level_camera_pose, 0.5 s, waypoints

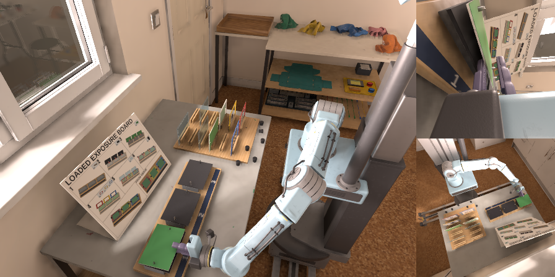R -113 870 450, -95 14 29, -13 -99 4, 18. Base. Camera 1665, -1 65 76, 100 1 0
R472718363405514529487401504018 B500500500

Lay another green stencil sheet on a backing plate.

R479711362407513533489401509018
